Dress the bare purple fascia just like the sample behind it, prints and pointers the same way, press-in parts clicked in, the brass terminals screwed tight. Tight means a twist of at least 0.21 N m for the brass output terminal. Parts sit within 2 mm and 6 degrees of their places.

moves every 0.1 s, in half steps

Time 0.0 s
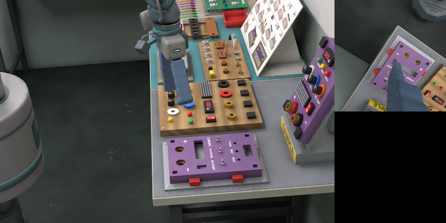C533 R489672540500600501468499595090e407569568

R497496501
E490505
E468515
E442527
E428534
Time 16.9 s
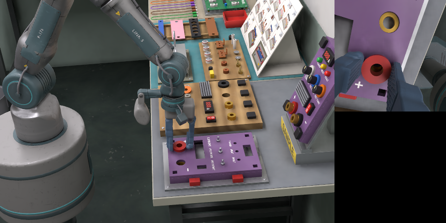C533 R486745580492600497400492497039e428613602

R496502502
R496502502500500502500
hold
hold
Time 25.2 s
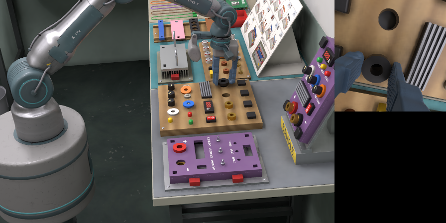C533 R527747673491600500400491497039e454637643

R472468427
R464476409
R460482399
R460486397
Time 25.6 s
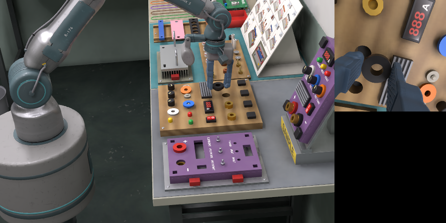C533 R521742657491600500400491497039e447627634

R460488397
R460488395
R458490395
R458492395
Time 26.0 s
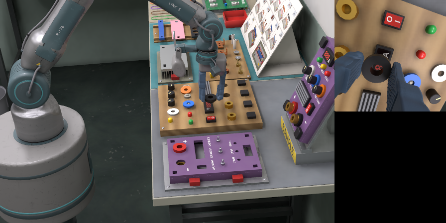C533 R512740633491600500400491497039e441620623

R458492397
R460492397
R461494397
R459496395
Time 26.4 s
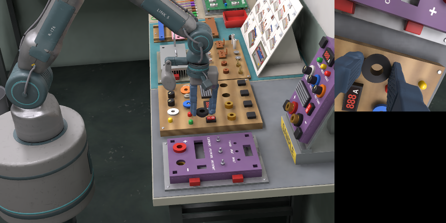C533 R504739612491600500400491497039e435616614

R458496395
R458498397
R458500397
R460500397
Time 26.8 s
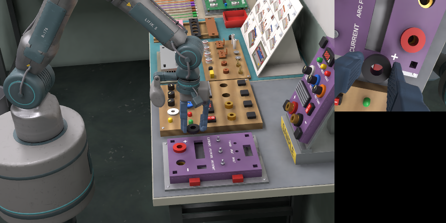C533 R497739593491600501400491497039e430614605

R460502399
R462504403
R466508415
R472512433
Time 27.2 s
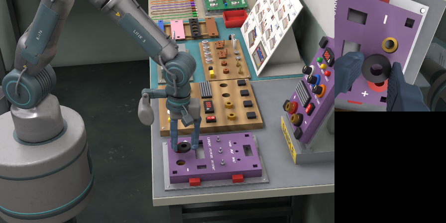C533 R489740572491600501400491497039e428614597

R483516460
R490514480
R496508494
hold
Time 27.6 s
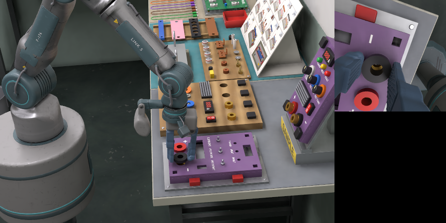C533 R486743564491600500400491497039e428615594

hold
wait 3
R498498504
hold
hold
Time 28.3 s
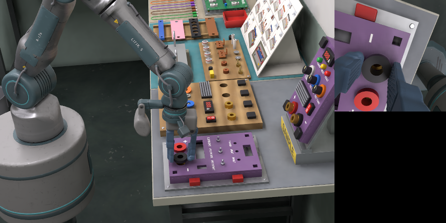C533 R486743564491600500400491497039e429615594

hold
R498500502
R498504502
R498508502
R498508502
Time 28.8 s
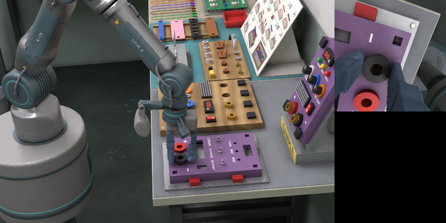C533 R486744564491600500400491497039e429615594

R498504502
hold
hold
R498500500
R498504500500500500510
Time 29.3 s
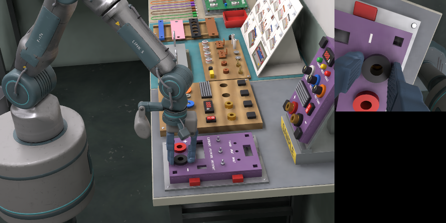C533 R486746564491600500400491497039e430616593

R498504500500500500505
hold
R500498502
hold
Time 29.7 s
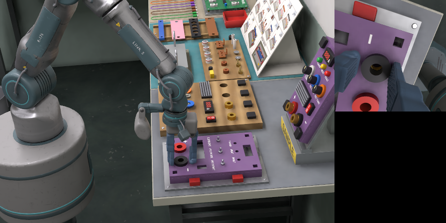C533 R486746564491600500400491497044e430616593

hold
R498486502
R498476504
R510468518500498498500
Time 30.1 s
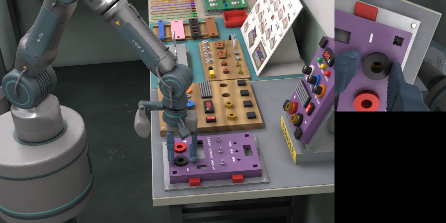C533 R486745564491600500400491497044e429615594

R525468539500494500491
R544472561500492500500
R559480577500490500500
R565488584500488498500
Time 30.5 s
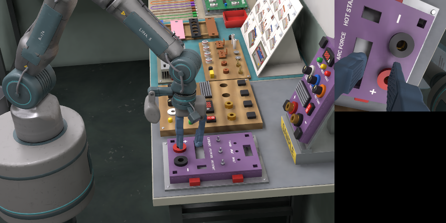C533 R493739574491600499401491493035e431615600

R568492587502488498500
R566496587502488498500
R566498587500488498500
R566502586500488498500
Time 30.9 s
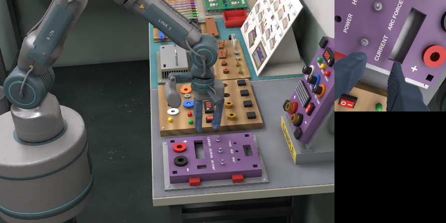C533 R509739593492600498402491483035e438619607

R566504588502490498500
R565508586502490498500
R563512580500490498500
R552514569500490498500
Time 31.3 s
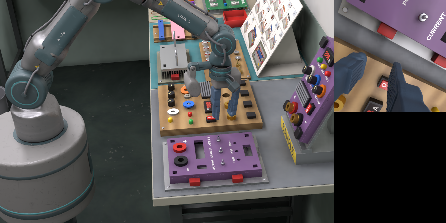C533 R523740611492600497403492476035e448626615

R540516555502492499500
R524518535
R512516518501498496500
R502508507
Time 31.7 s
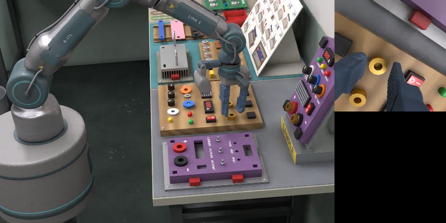C533 R530745619493600498404492472035e453631618

hold
hold
R500498500500500500500
hold
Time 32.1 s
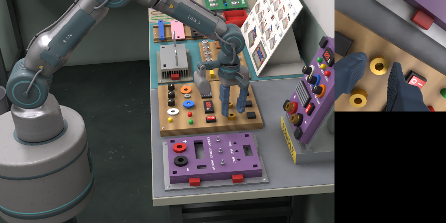C533 R530745619493600498404493472035e453631618

hold
R496504501
R495512503500498500500
R497518503
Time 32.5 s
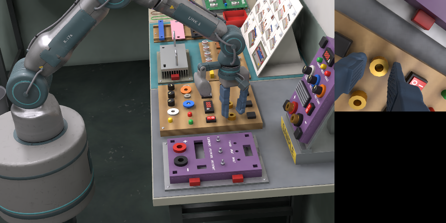C533 R530746619493600498404493472035e454631618

R499518502
R499512502
R499506502
R499502502
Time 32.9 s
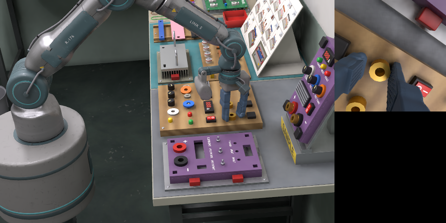C533 R530750620493600498405493471035e455633619

hold
R499500502500500500481
hold
hold
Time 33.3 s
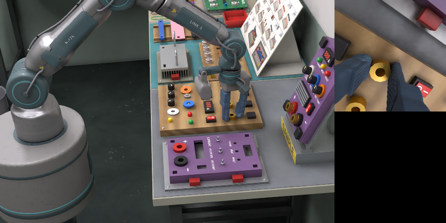C533 R530750620493600498405493471029e455633619

hold
hold
hold
R498486499
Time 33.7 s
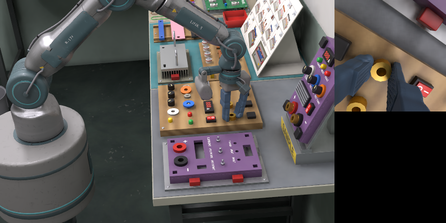C533 R530750620493600498405493471026e455633619

R496470499
R488450492500496500500
R477438480500492500500
R452444453500486500500
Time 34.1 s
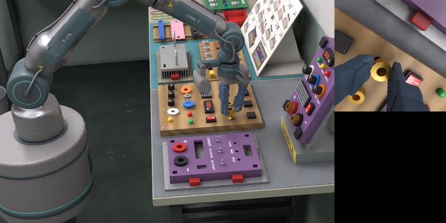C533 R528742618493600498405493468026e451628618

R432454433500478500500
R420470422500472500500
R418476421499470502500
R416482420499472502500
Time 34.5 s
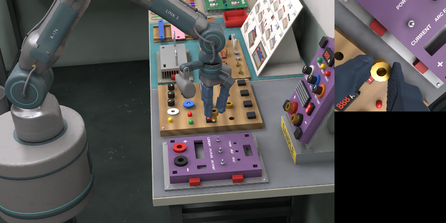C533 R516735605494600498412494454026e438618611

R416486417497472501500
R415492417497472501500
R418496422499472502500
R430504433499476502500
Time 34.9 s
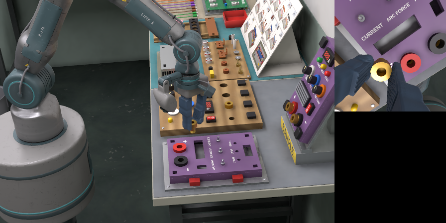C533 R498734588495600496423494437025e426611605

R443510446499480502500
R463516466499486501500
R482518485
R493510496
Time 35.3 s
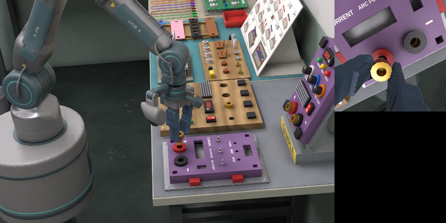C533 R488737578495600496432494427026e423610603

R497502500
hold
hold
R497500503494500497500
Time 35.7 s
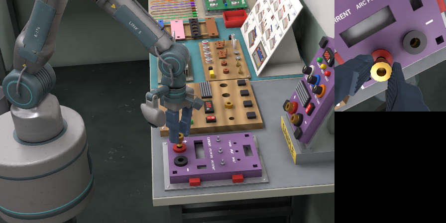C533 R488738578495600495432493427025e424611602

R498504504492500497500
R498508504
R499510501499500499500
R497506500499500499500
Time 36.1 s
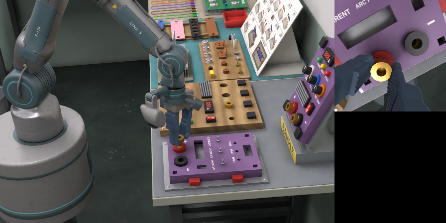C533 R488740578496600492431491428025e424611603

hold
hold
R496504501
R497510500
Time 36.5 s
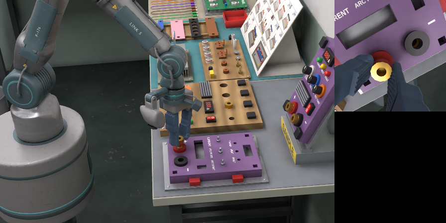C533 R488741578497600491431491428025e424611603

R497514500
R497510500
R496506501
R499502501500504500500
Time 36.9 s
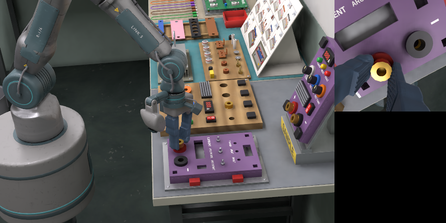C533 R488743578496600491431491428026e426612603

R496502504500528500500
R493502507501560499500
R492502512501590499500
R493502514501610498500
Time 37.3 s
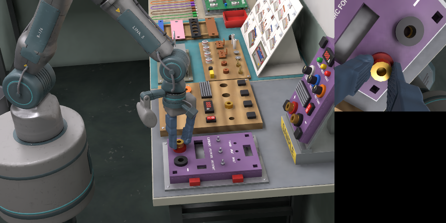C533 R487743579493600494406491468025e427612602

R495502515501620498500
R498502516500624500500
R502502514500624498500
R505502513500622498500
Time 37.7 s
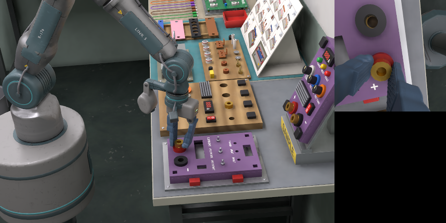C533 R488743582491600501415491552025e428613602

R507502510499622498500
R507502510500624497500
R509502505501624498500
R510502503501624498500
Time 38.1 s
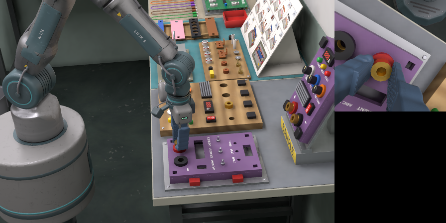C533 R491743583495600508486491599025e429614600

R510502501500622500500
R508502498500622500500
R507502495500624498500
R506502493499624498500
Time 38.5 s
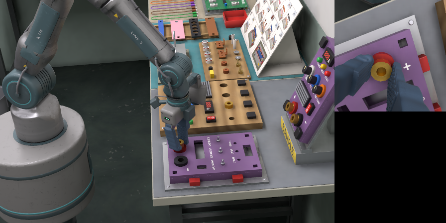C533 R493743582502600509558492581025e427613599

R503502490499624498500
R501502490501622499500
R497502489501622498500
R495502490498624499500
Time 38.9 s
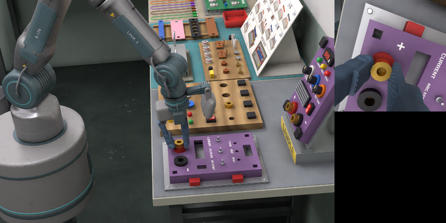C533 R494743579509600503600492496025e426612600

R493502489498624500500
R489502492500624498500
R486502492499622498500
R485502496499620498500
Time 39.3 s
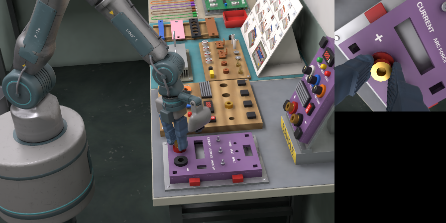C533 R493743577508600496568492428025e425611601

R486502498499604499500
R488502500500580500500
R493502502500546500500
hold
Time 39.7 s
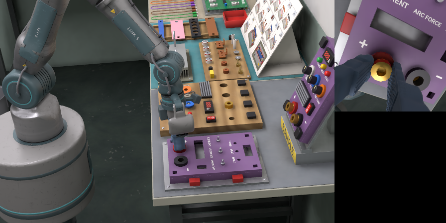C533 R491744577505600492517492402025e425611602

R498502502500504500500
hold
R498502502500500500512
hold
hold
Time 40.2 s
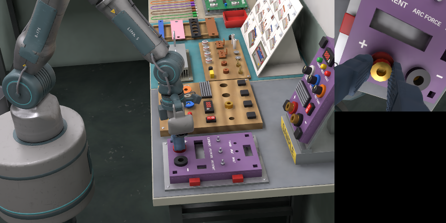C533 R491744576505600492516492402033e425611602

hold
hold
R498496500
R499496496500496500500
R503496496498472500500
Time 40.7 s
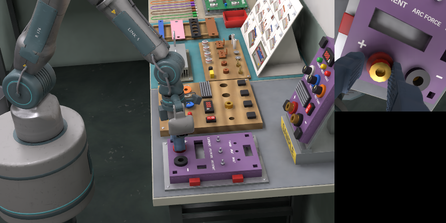C533 R491744576505600492517492402038e425611602

R506496501500444500500
R511496507500414500500
R512496509500396500500
R511498513500386500500
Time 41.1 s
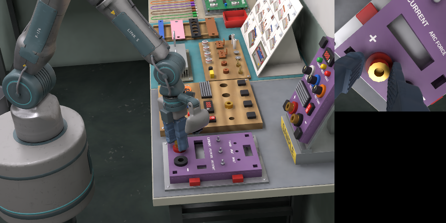C533 R493744577508600496567491426038e425612601

R508498515500384500500
R505498516500382500500
R501498517502382499500
R498498519502384500500
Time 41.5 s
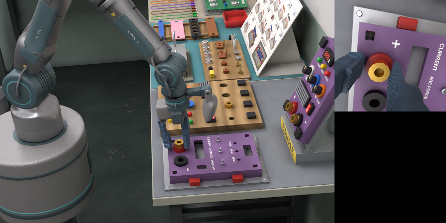C533 R495744580509600503600491501038e426612600

R496498518500384500500
R492496519500384500500
R488496517500384500500
R485498514502382501500
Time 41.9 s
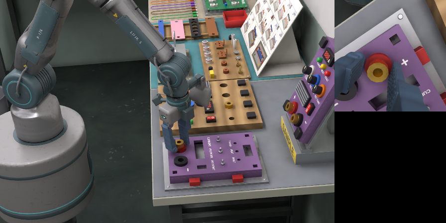C533 R494744583504600508566491574038e427613600

R482498510500382503500
R481498506501384502500
R480498502500384500500
R480498498500384500500
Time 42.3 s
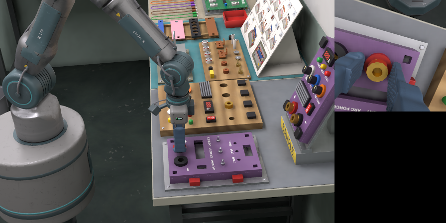C533 R491744585496600509499491600037e428613600

R480496496500384502500
R483496494499384502500
R486498489499384502500
R488498486500384500500
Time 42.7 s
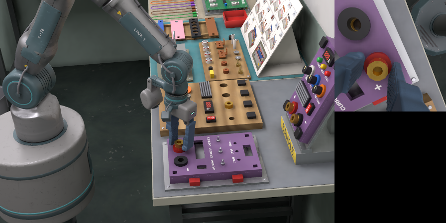C533 R487744583491600502418491557038e428613602

R490498485500388500500
R492496486498404501500
R496496489498424500500
R502498494500456500500
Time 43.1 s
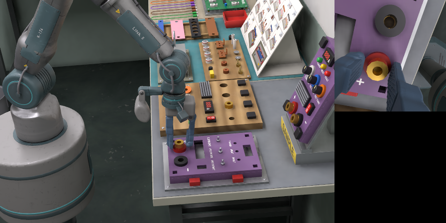C533 R486744580492600496401491491038e427612602

R506498501500484500477
hold
hold
hold
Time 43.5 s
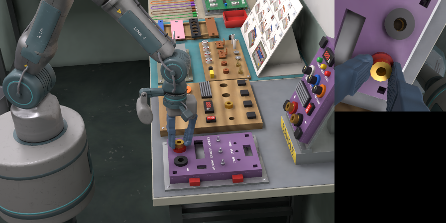C533 R487744580492600495402491483026e428613602

hold
hold
R498498502500506500500
R497498504500528500500
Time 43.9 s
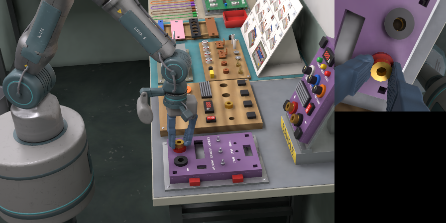C533 R487744580492600495402491485025e428613602

R497498508500556498500
R499498510500586498500
R500498512500606498500
R502498512500616500500
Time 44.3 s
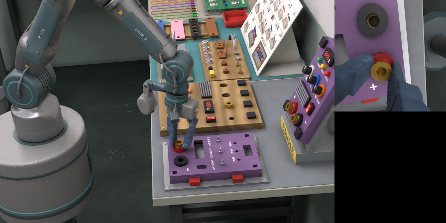C533 R488744582491600501413491548025e428613602

R505498511500618500500
R506498508499618498500
R507498507499618499500
R510498503500618500500
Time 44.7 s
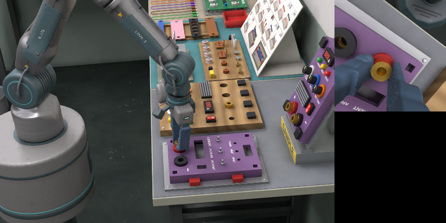C533 R491744584494600507478492597025e429614600

R508498501501618498500
R508498499500618498500
R506498497500618498500
R505498494500618500500
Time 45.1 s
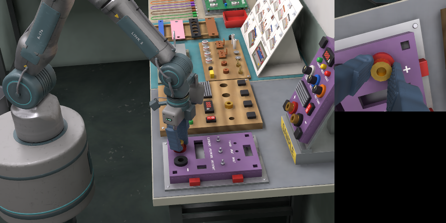C533 R493744583501600509549492587025e428613600

R503498494500618500500
R501498492500618500500
R499498492501618498500
R496498489501618498500
